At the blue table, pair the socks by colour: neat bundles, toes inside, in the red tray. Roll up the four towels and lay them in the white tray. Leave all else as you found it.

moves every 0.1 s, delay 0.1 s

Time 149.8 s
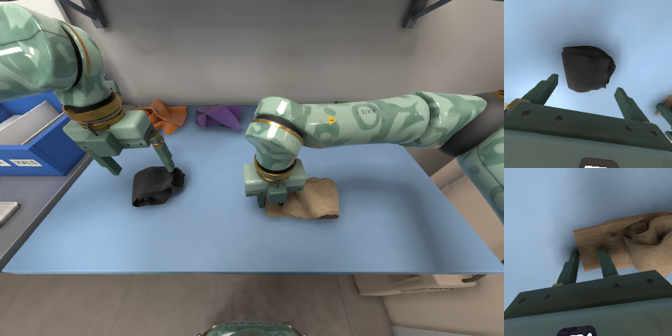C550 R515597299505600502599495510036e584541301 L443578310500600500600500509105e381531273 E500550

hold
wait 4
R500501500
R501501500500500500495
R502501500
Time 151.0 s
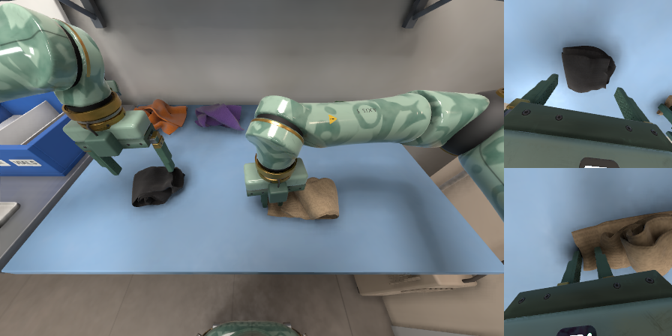C550 R515596299506600501599494510025e584541301 L443578310500600500600500509105e381531273 E500550

R504501500500499498495
R504501500500499498500
R503501500500500498493
R502501500500500498493
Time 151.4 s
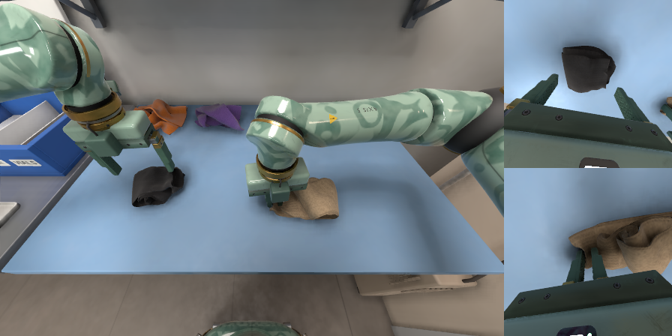C550 R517596299508600501599492511014e584540301 L443578310500600500600500509105e381531273 E500550

R501502499
hold
hold
hold
hold
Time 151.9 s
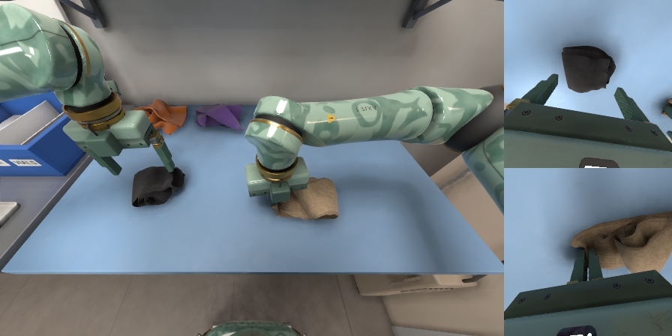C550 R517596299510599501599490511005e584539301 L443578310500600500600500509105e381531273 E500550

hold
R501501500
hold
hold
R500502499500501500495
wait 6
R506490500
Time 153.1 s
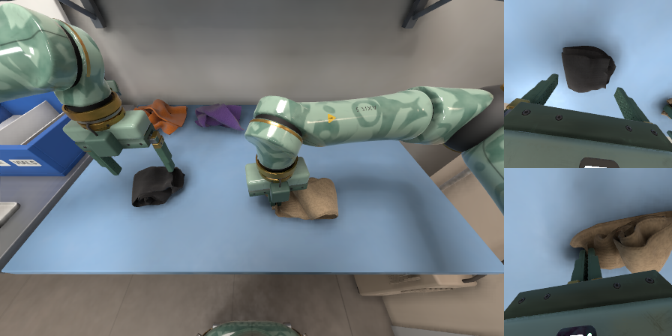C550 R517596299510599501599490510004e584539301 L443578310500600500600500509105e381531273 E500550

R513481500500501501500
R515480501500501505500
R513484501499500508500
R512485501499500511500
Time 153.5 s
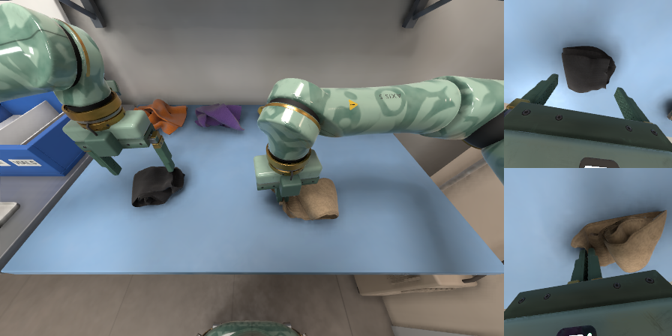C550 R521591299508600501599491509004e590536299 L443578310500600500600500509105e381531273 E500550

R512486501499500512500
R515488501499500513500
R516491501498500515500
R517493502498500517500
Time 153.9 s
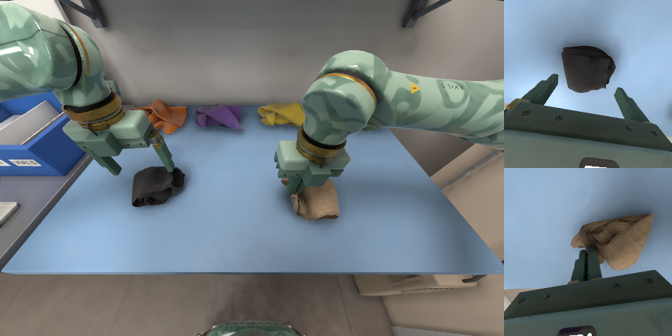C550 R527585300490599500599510509004e604539293 L443578310500600500600500509105e381531273 E500550

R518494502498500517500
R518497502499500516500
R517501502499500516500
R517503502498500517500
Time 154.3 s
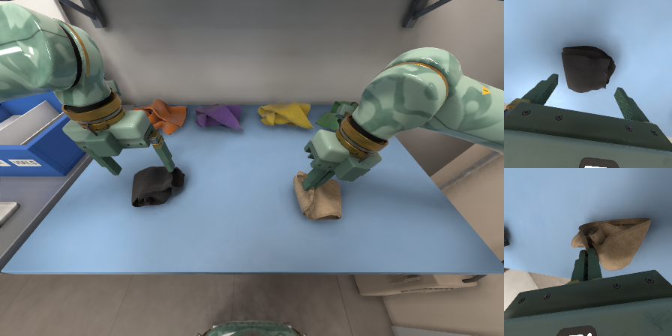C550 R534583301466594497594534509004e619546280 L443578310500600500600500509105e381531273 E500550

R517504502498500516500
R515505502499500514500
R513507502500500513500
R512508501499500512500
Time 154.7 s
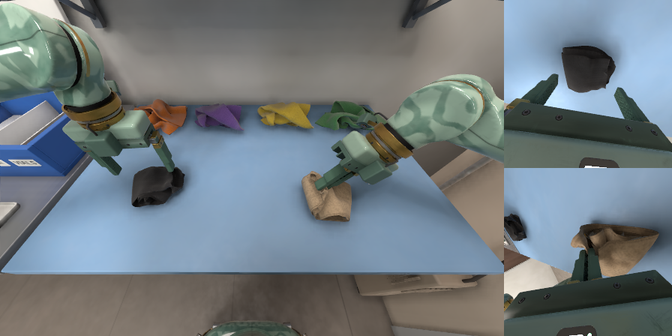C550 R541584302446584495583555508004e630551266 L443578310500600500600500509105e381531273 E500550

R511508501499500511500
R507504501500500507500
R503501500
hold
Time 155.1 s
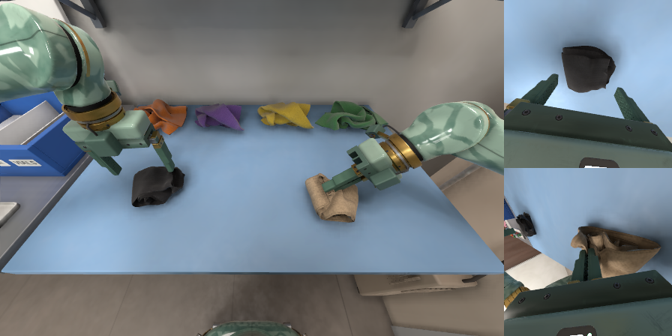C550 R545587303434575494575566507004e634553257 L443578310500600500600500509105e381531273 E500550

hold
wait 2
R498498499500500500510
R496497499499500500518
R495496499
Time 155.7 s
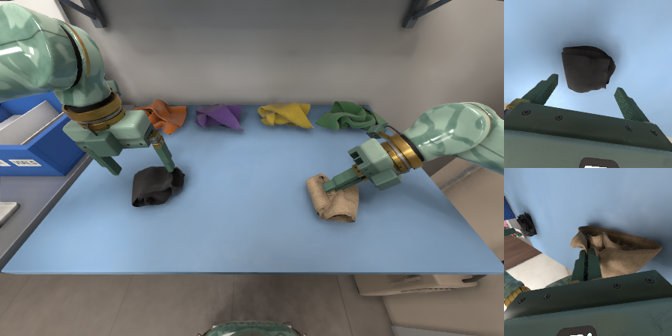C550 R545587303433574495574567507011e634553257 L443578310500600500600500509105e381531273 E500550

R497495499500500500500
R503491500
R509487500
R511484500
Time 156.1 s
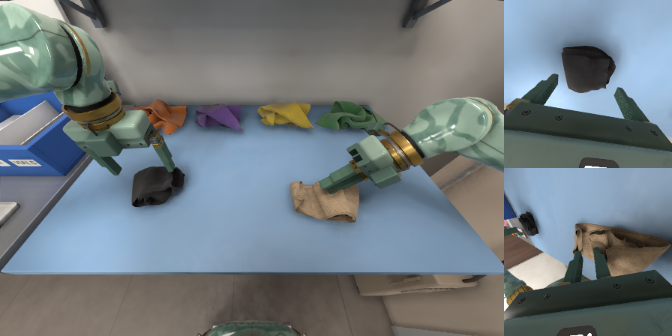C550 R544585302434574494574567507022e634553258 L443578310500600500600500509105e381531273 E500550

R511484500500500499513
R510490501500500494500
R508496501501501489517
R506499501501502487500
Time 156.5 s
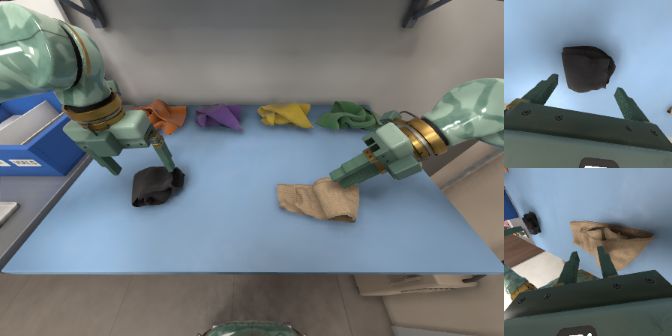C550 R549579303436577494576564507035e635550256 L443578310500600500600500509105e381531273 E500550

R506499500501501486512
R507498500501501486500
R507498500501501486512
R507498500500501485500
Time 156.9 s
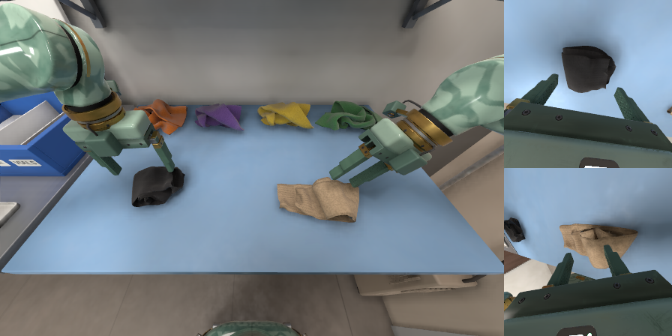C550 R551579303450587496586550507058e633547261 L443578310500600500600500509105e381531273 E500550

R507498500500501485513
R502498500501502486500
R497499499501502486513
R495499498500501486500
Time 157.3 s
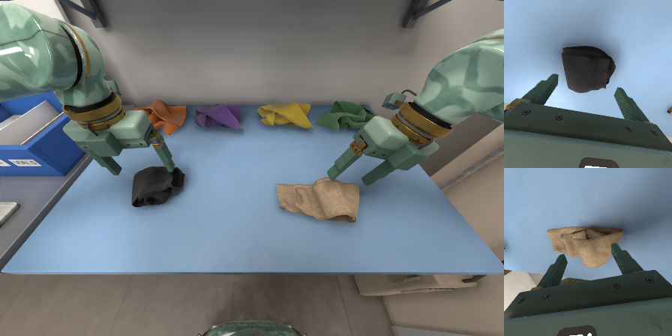C550 R554578304472596498596528505083e629544268 L443578310500600500600500509105e381531273 E500550

R495498498500501485513
R495498498501502485500
R495498498501502487500
R497499499500501492500
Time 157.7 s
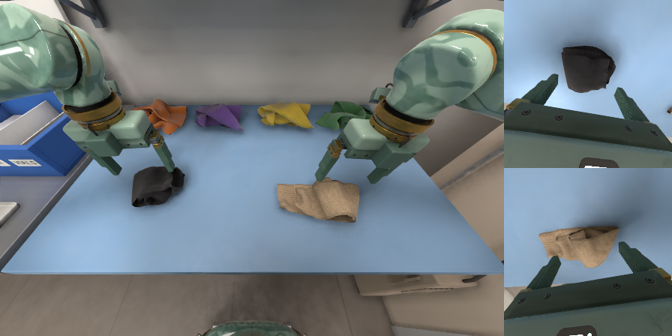C550 R552578303493600499600507503109e622538277 L443578310500600500600500509105e381531273 E500550

R499499499500500497500
hold
hold
R505507496500503504480
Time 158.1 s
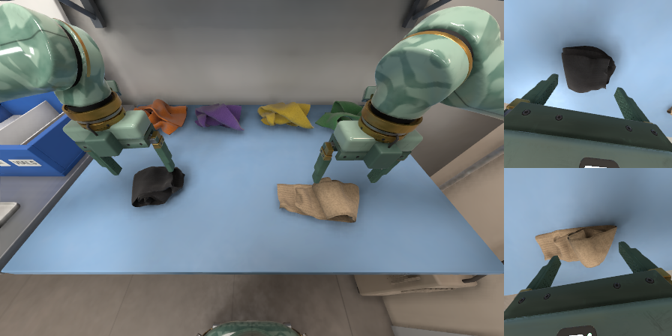C550 R551578303500600500600500502109e618536281 L443578310500600500600500508105e381531273 E500550

R511514492501507508460
R515518491501509510500
R515517491501508510472
R514517491501508509500
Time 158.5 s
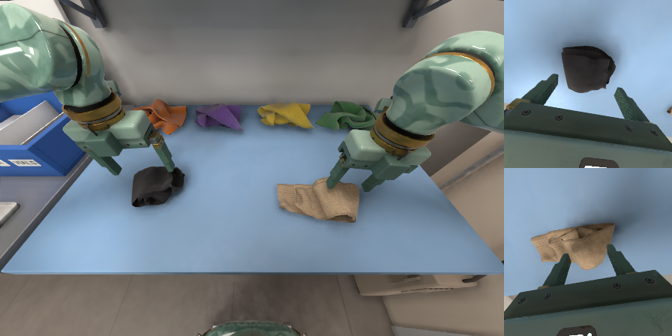C550 R555583301491600501599509494069e625542273 L443578310500600500600500509105e381531273 E500550

R514516491501508508500
R509509494500505505500
R503503498500502502500
hold
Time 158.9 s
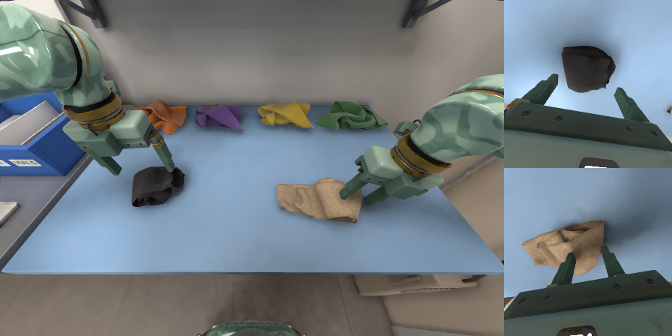C550 R560589297480598503597520484049e633546261 L443578310500600500600500509105e381531273 E500550

hold
R500499499
R500501499
R500504499
R500505500
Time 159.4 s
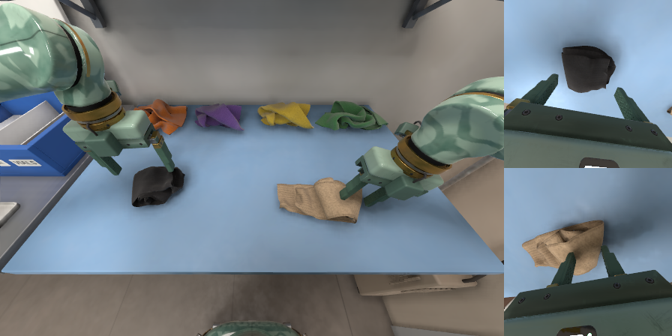C550 R560589297480598503596520483049e633546260 L443578310500600500600500509105e381531273 E500550

R500505500
R500506499
R501506499
R501506500
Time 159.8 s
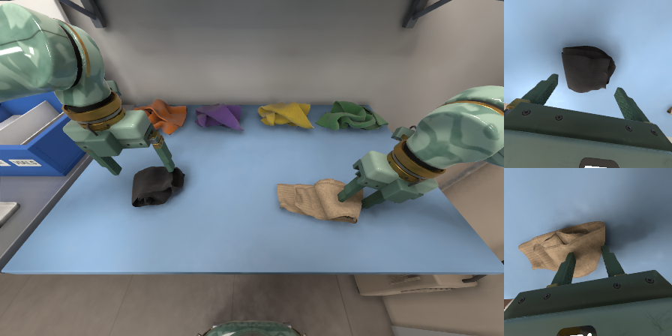C550 R560592297480598503596520483049e633547260 L443578310500600500600500509105e381531273 E500550

R500506500
R500506499
R500506499
R501506499500500500497
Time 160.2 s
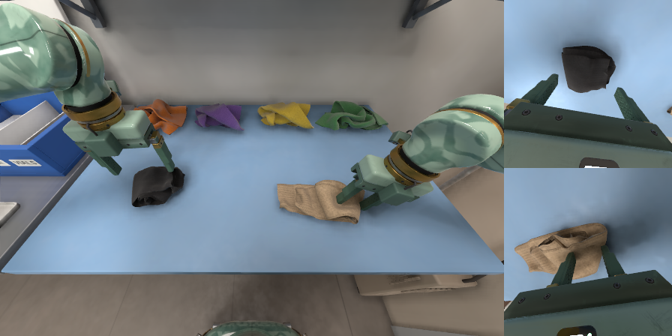C550 R560594297480598504596521483049e634548259 L443578310500600500600500509105e381531273 E500550

R500499500500500500509
R500498499
hold
hold
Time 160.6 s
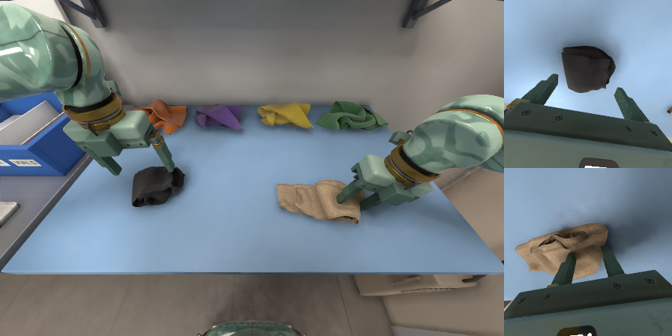C550 R560594297479598504596521483048e634548259 L443578310500600500600500509105e381531273 E500550

hold
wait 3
R500500500500500500494
R499501500500500501500
R498501500500500502494
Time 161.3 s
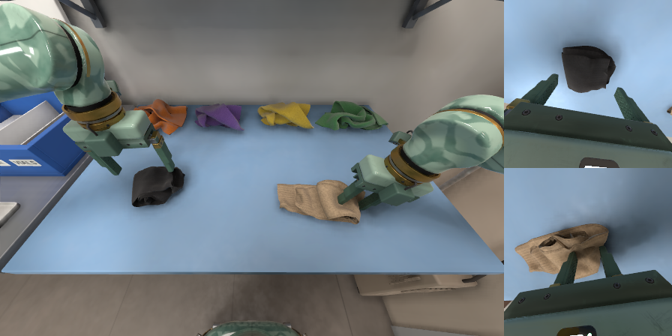C550 R560594297479598504596521483042e634548259 L443578310500600500600500509105e381531273 E500550

R497500500500500503500
R496500500501500504494
R496500500501500504500
R497500500501499505493
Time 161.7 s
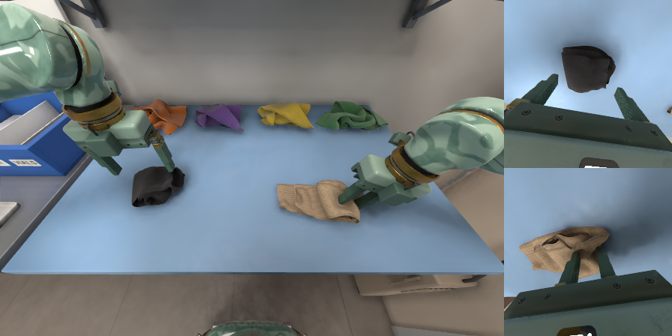C550 R559594298475597504595526483031e634549258 L443578310500600500600500509105e381531273 E500550

R497499500501499506500
R496500500501500507494
R496500500502500509500
R496499500502500510491
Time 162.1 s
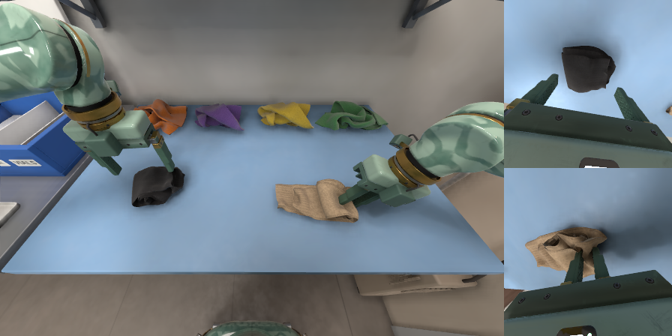C550 R557594298465594505592535484019e635549255 L443578310500600500600500509105e381531273 E500550

R498499500501500507491
R499500500501500503495
R499500500500500501495
hold
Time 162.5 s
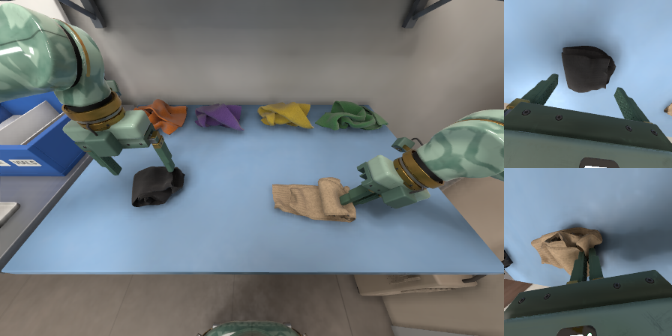C550 R557594298458590507589543485006e637549250 L443578310500600500600500509105e381531273 E500550

hold
hold
R500501500
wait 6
R496495499500500494500
